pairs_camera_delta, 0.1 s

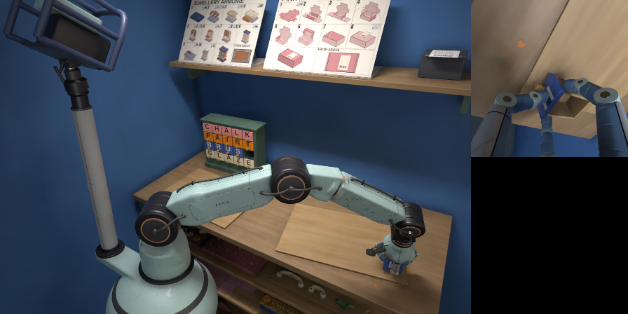R 515 347 1021, 19 70 69, 36 -70 62, 35, tips 0 -10 142, 31 13 146, -31 12 145. Base. Camera 871, -6 -88 -47

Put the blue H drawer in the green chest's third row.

position x=-17 y=-35 z=-2 grip=-15 thumb thumb_x=+0 thumb_y=+5 thumb_z=-3 index index_x=-20 index_y=-6 index_z=-7 middle middle_x=+21 middle_y=-6 middle_z=-7
